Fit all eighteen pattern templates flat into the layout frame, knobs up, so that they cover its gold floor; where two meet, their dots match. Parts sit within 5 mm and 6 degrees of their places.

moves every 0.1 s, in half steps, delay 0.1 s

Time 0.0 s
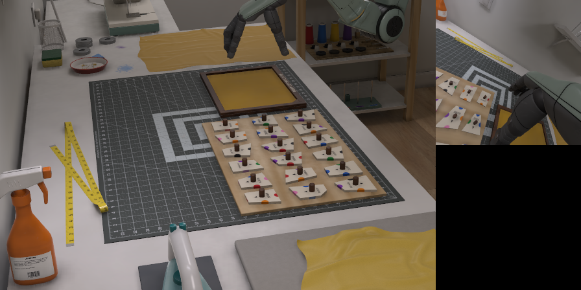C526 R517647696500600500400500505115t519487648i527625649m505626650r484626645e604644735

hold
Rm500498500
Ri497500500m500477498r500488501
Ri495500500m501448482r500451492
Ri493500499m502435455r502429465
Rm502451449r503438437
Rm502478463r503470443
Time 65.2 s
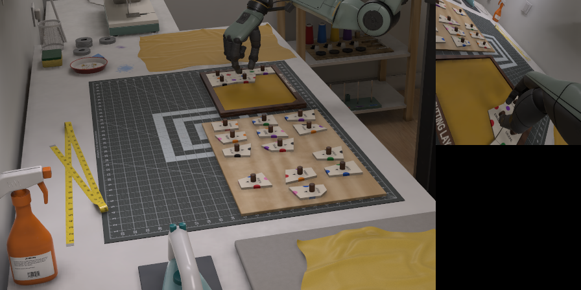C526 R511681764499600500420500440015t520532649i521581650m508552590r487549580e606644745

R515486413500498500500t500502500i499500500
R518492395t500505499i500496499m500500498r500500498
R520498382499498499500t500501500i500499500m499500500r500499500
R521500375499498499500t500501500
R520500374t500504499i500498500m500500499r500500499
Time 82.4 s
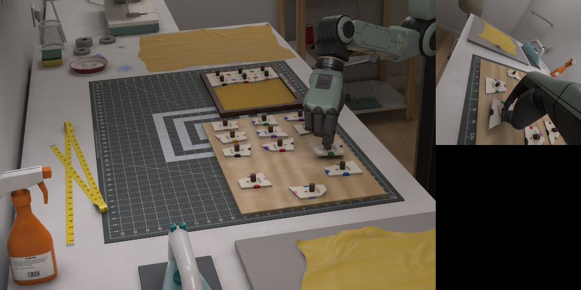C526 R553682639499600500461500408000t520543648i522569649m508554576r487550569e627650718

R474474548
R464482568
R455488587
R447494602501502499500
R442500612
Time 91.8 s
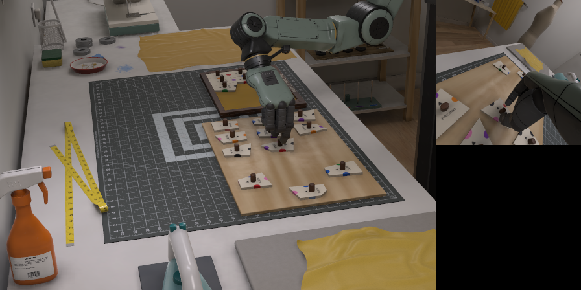C526 R527686650500600500538500407007t520537648i521575650m508552589r487548579e590636708

R500508500i500499500r500500501
Rt500502500i500497499m500500499r500500499
Rt500500501i500501500m499500500r500500501
R500500500t500502500i500499500r500500499
Rt500504499i500496499m500500499r500500499
Rt501509497i502490497m500500496r500500496
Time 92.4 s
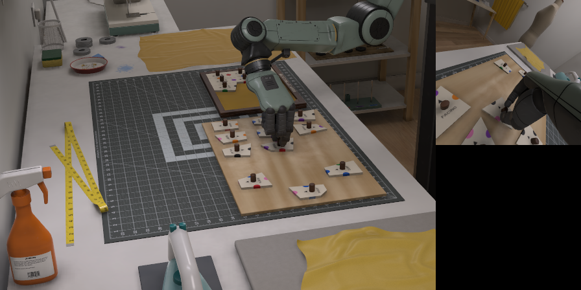C526 R527688650500600500538500407002t520540649i521570650m508552589r487548579e590636708

Rt500501500i500501501m500500501r500500501
Rt500502500i500501500m500500502
Rt500505499i500497499m501500500r500501500
Rt501509497i501491497m500500496r500500496
Rr500500496
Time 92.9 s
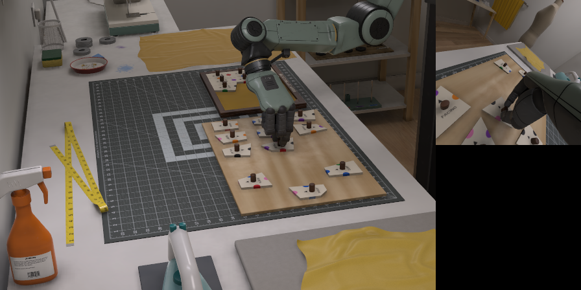C526 R527688650500600500538500407000t519542648i522570649m508552588r487549578e590636708

Rt501508498m500500496r500500497
Rm500500496r500500497
Rr500500497
R500498500m500500496r500501497
R500492500m500500496r500501497
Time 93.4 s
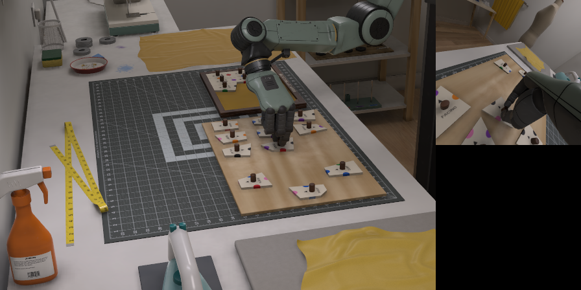C526 R527688650500600500538500407000t520543648i522569649m508552582r487549573e590636708

R500486500
R500476506500504500500m500500497r500501497
R499468511500510500500
R497470524500520500500m500501498r500501498
R495474537500530500500
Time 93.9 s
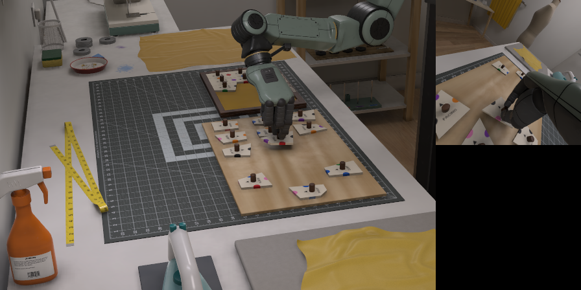C526 R527682652500600500533500405000t520543648i522569649m508553577r487550569e592638710

R493482552500544500500
R491490565500556500500
R491496576500566500500
R489500583500572500500
R489502586500574500500
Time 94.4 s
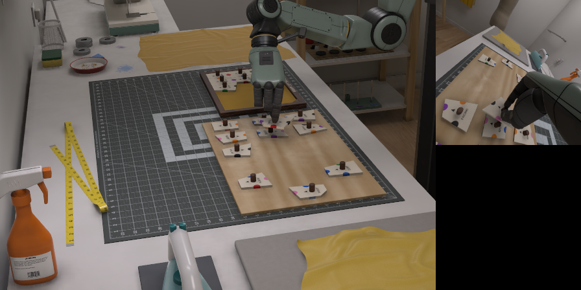C526 R524678669500600500482500402000t520543648i522569649m508554576r487551568e607646720

R489502586503574500500
R489500586503576500500
R489500586501576501500
R489502586501574501500
R489502589503574500500
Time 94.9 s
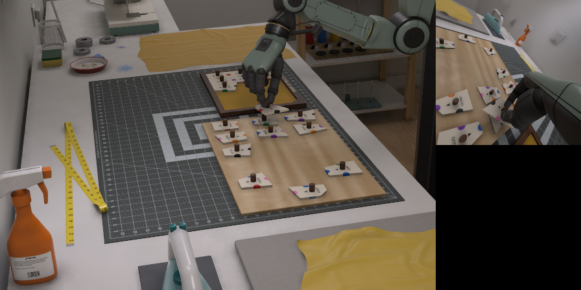C526 R521678695500600499417499444000t520543648i522569649m508554576r487551568e624650726

R488502587503574500500
R488502587503576500500
R489500586503576500500
R489500586503574500500
R488502587503574500500
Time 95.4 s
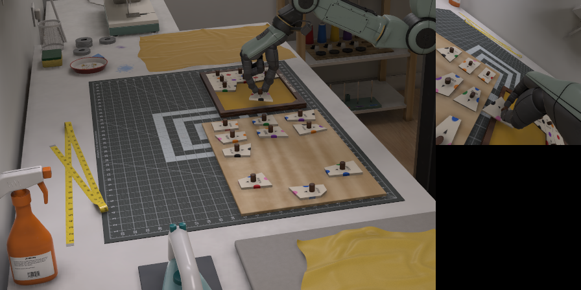C526 R518678717500600498400500505000t520543648i522569649m508554576r487551568e629650727

R488502587504576499500
R486502586504576499500
R485500584503574500500
R488500579503568500500
R491500570504562499500
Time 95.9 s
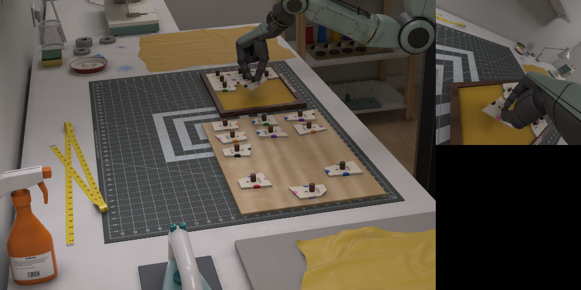C526 R515678741499600498428500569000t520543648i522569649m508554576r487551568e620649727

R492506559503552497500
R494512546503540497500
R496520534501530499500
R496526522501520499500
R498526513501512499500
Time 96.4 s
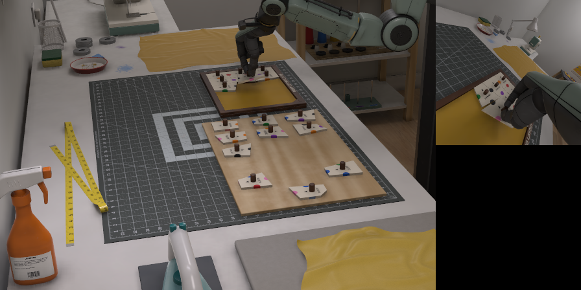C526 R513683755500600499462501592000t520543648i522569649m508554576r487551568e612647727

R498518507503506500500
R500508503
R500502500500500500500
hold
R500500500
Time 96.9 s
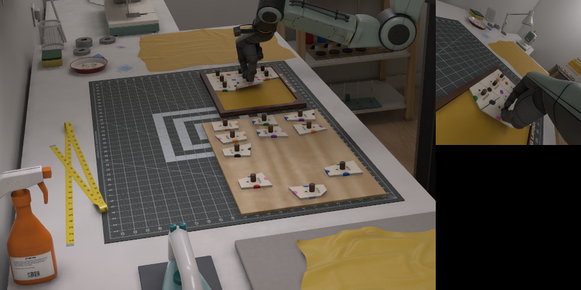C526 R513685756500600500465500594000t520543648i522569649m508554576r487551568e612647727

hold
R500502500500504500500
R500504500
R499506499500502500500
R500508500
R500508500
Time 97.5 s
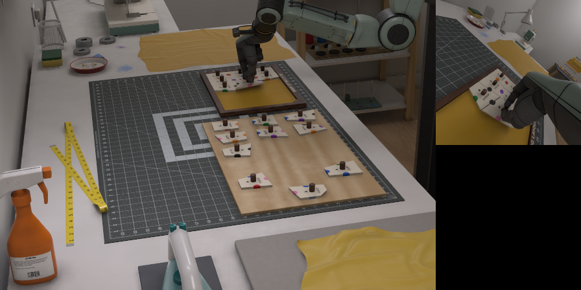C526 R513687756500600500467500594000t520543648i522569649m508554576r487551568e611647727

R500508500
R499506501
R498504504
hold
R499500501
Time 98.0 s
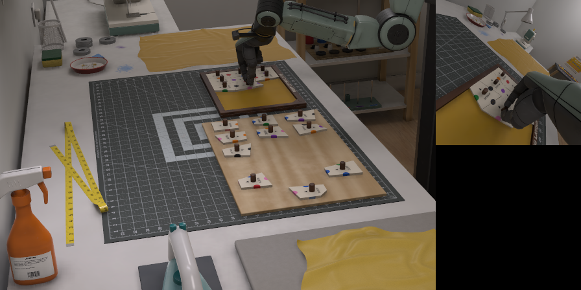C526 R513688756500600500467500594000t520542648i522569649m508554576r487551568e611647728

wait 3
Rt501506498i501494498r500501499
Rt500502499i500498499r500501500
Rt500499500i500501500r500499500
Rr500499501
Rt500499500i500501500
Rt500499500i500501500
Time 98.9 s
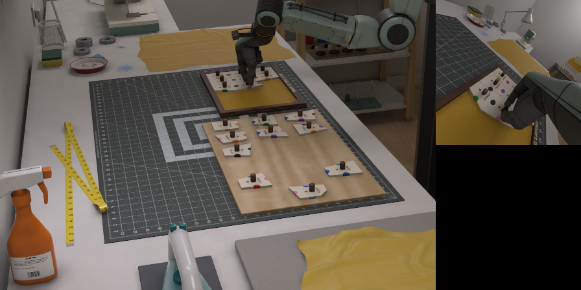C526 R512688756500600500467500594003t519540648i522571649m508554576r487551568e611647728

Rt500497500i499503500
Rt500493500i499508500m500500502r500499503
Rm500497505r500499506
Rt500494500i499506500m500499508r500499507
Rm500500505r500499507
Rm500500503r500499505
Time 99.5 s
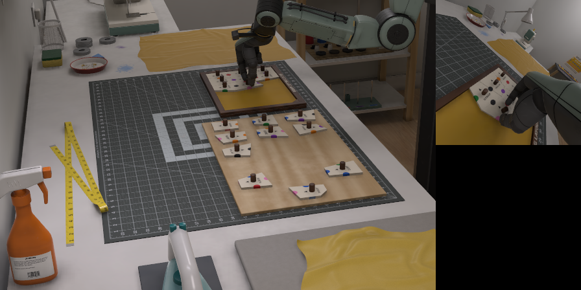C526 R512688756500600500467500594014t519532648i520579649m508552583r487549577e611647728

Ri500501500m500500503r500499504
Rr500500502
Rm500500503
Rm500500503
hold
R500498500m499501502
R500490500m499501502
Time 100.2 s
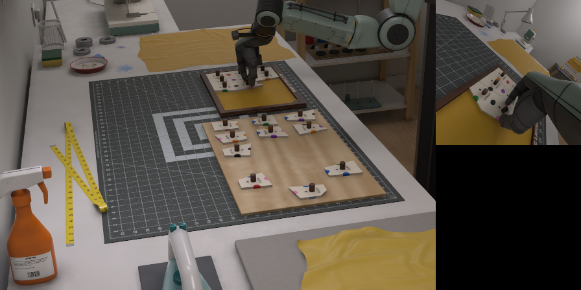C526 R512688756500600500467500594015t519532648i520581650m508552588r487548579e611647728

R500480500500498500500
R502474496500496500500
R505472490500492500500
R508472479500480500500
R514474468500468500500t501501500
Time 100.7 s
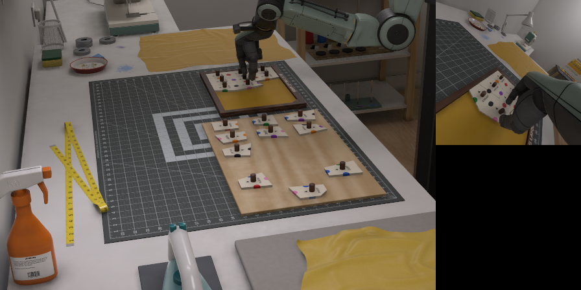C526 R513682755500600500461500592015t519532648i521581650m508552589r487548579e613647727

R520482457500456500500t501503500i500497500
R524490446500446500500i500498500m500500499
R528496436500436500500t500500501i500501500m500500501
R532498428499430499500t500500501i500499500
R532500425497426500500t500502500i500498500m501500500
